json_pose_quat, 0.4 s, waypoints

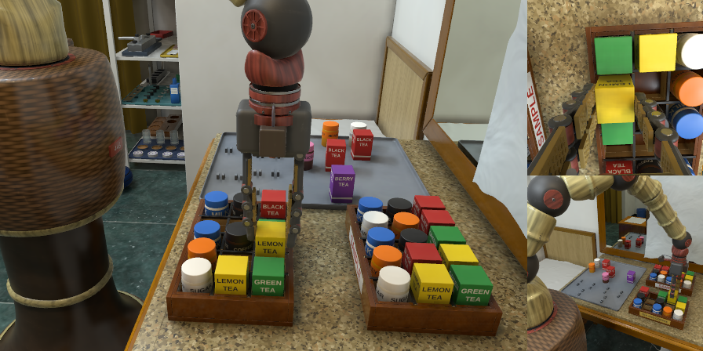R 594 -340 108, 0 1 -100, -100 -9 0, 41. Base. Camera 658 -889 459, -12 89 -44, 99 15 2
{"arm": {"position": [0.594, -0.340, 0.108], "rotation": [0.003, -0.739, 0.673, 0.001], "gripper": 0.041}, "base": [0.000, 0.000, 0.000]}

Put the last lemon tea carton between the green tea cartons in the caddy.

{"arm": {"position": [0.592, -0.340, 0.080], "rotation": [0.000, -0.740, 0.673, 0.001], "gripper": 0.040}}
